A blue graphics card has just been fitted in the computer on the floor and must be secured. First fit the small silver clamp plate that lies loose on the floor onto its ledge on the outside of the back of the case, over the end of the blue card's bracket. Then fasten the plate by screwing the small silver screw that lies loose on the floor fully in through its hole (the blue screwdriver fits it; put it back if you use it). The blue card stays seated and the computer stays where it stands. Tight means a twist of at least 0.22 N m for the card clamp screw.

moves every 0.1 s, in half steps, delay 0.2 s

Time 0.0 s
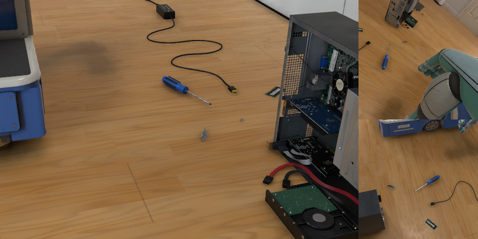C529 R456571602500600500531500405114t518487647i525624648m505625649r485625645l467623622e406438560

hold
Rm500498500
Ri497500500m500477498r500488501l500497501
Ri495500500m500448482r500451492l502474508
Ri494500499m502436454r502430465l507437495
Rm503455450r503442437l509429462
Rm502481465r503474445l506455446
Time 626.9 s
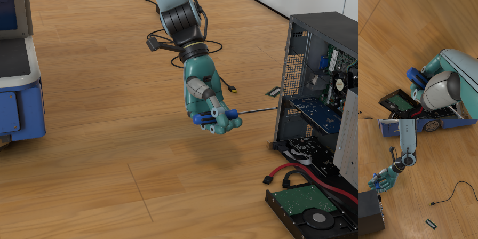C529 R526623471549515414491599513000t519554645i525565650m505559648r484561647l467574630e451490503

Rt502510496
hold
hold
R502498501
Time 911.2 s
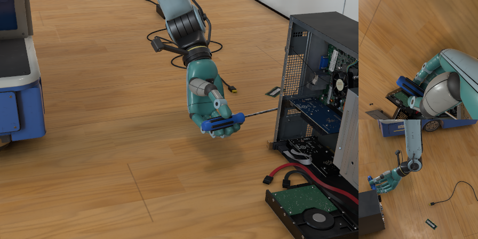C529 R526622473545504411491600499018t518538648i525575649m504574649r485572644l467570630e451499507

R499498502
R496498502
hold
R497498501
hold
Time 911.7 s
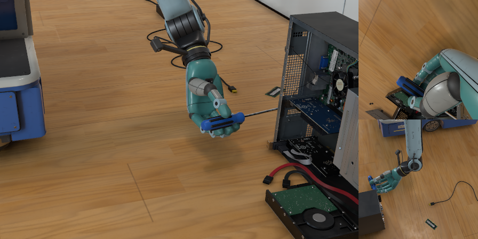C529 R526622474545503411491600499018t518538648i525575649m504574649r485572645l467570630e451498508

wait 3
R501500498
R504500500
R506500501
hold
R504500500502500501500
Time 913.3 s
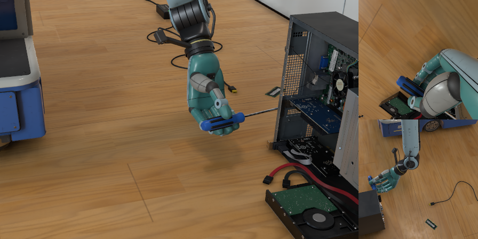C529 R526622474545520413484598514018t518538648i525575649m504574649r485572645l467570630e457487505

hold
hold
R500496500
R498498499
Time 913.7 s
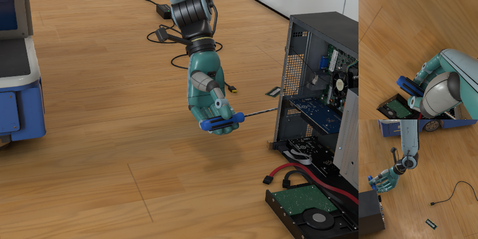C529 R526622474544523413482597516018t518538648i525575649m504574649r485572645l467570630e457486505

R499498494500498500500
R501498491500496500500
R501498491
hold
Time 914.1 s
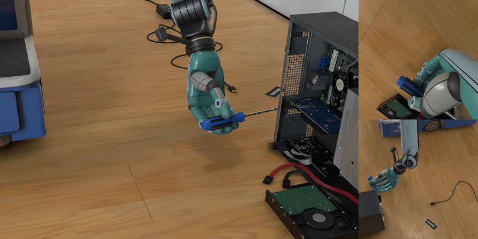C529 R526622473545523414482597516018t518538648i525575649m504574649r485572645l467570630e457486505

R499500497500498500500t501516496m501493497
hold
hold
hold
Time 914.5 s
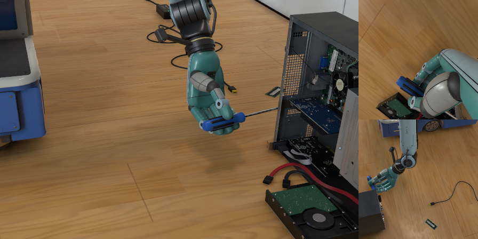C529 R526622472546523414482597516018t518538648i525575649m505573649r485572645l467570630e457485504

R500500500t500514496i500492498m500494498
R500502500t500513496
R503502502
R506502501t500512497i499493498
Rt500511497m500495498r499500500
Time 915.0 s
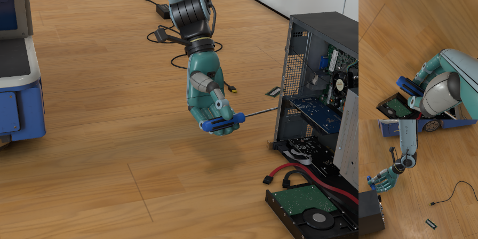C529 R526622472547523414482597516018t518538648i526575649m504573649r485572645l467570630e457485504

R504500500498500499500
R503500502490500494500
R502502504481500488500t500510497
R502504504473500486500
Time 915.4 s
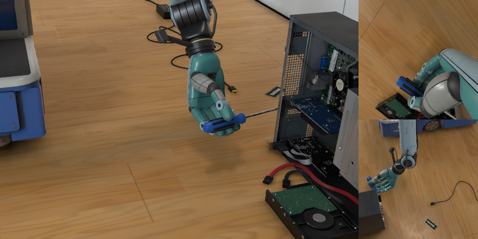C529 R526622472546522414482597516019t518538648i525575649m504573649r485572645l467570630e457487504

R501504503472500485500
R501504503478500486500t500511497
R501502503486498492500t500513497i500492498r501498500
hold
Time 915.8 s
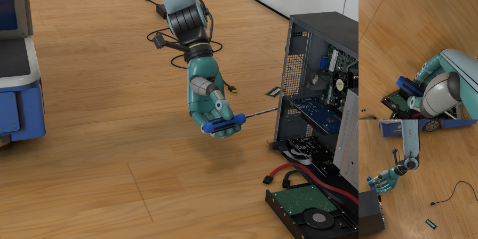C529 R526622472547508412488599503019t519538648i525575649m504573649r484572645l467570630e452496506

hold
hold
R499498502t499510497i499493498
R496498500t499509497i499494498
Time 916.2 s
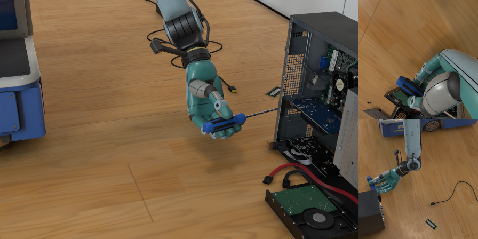C529 R526623473548503412491600499018t519538648i526575650m504573649r485572645l467570630e451498507

Rm501496498
hold
Rt500512497i500494498
Rt500515496i500492498m500495498r500498499
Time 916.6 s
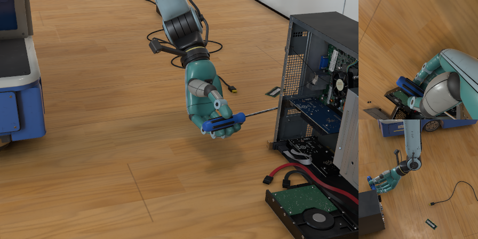C529 R526622473548503412491600499019t518537648i525574649m505573649r485571645l467570630e451498507

Rt500517495i500491497m500494498
hold
hold
R500502500
hold
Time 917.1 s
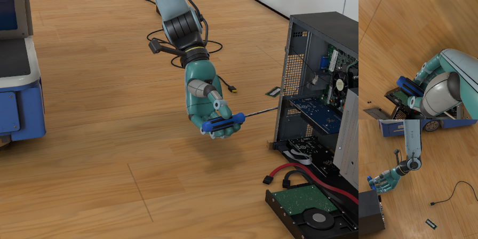C529 R526622473548503412491600499018t518538648i526574649m504573649r485571645l467570630e451498507

R503502502
R506500501
hold
R504498500502500501500
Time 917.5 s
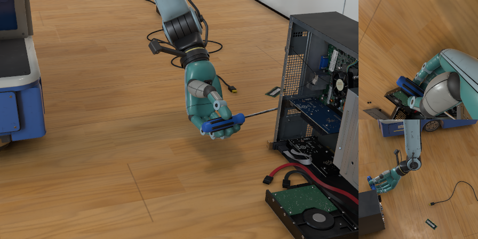C529 R526623473548503412491600499018t518538648i526574649m504573649r485571645l467570630e451498507

R504496500509500505500
R503492502520500510500
R504490500527500514500e527434484
R503490499529500513500e529428480
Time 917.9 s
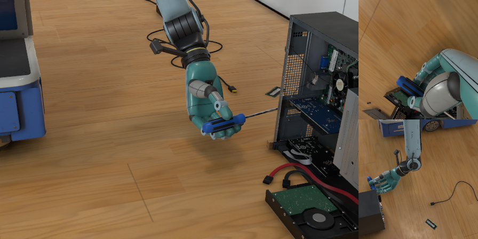C529 R526623473548505412490600500018t519538648i526575649m504573649r485571645l467570630e451498507

R503492499523500512500
hold
hold
hold
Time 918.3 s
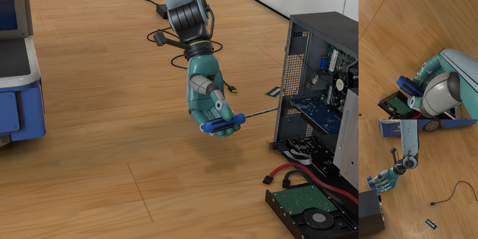C529 R526622473547521414483598514018t519538648i526575649m504573649r485571645l467570630e456487504

hold
R499498502
R497498501
R494496506500506500500
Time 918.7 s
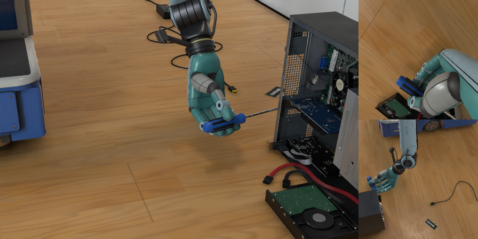C529 R526622472547523415482597516018t519538648i526575649m504573649r485571645l467570630e457486504

R493496512500510500500
R493496512500510500500
hold
hold
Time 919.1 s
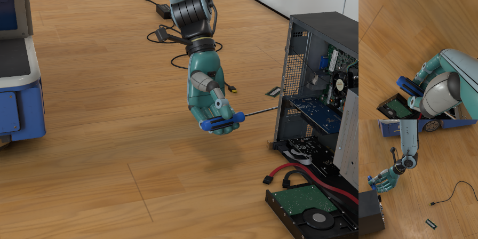C529 R525622474544523413482597516018t518538648i526575649m504573649r485571645l467570630e457486505

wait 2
R501500498
R503502499
R504500500
R506500501
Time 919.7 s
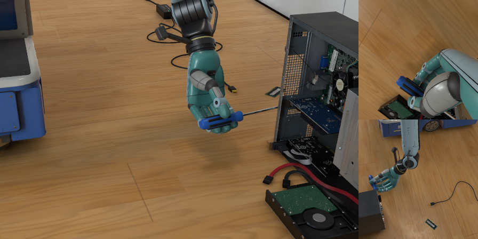C529 R525622474543523412482597517018t518538648i526575649m504573649r485571645l467570630e457486505

hold
R503500502498500499500
R503500502490500494500
R502504504480500490500
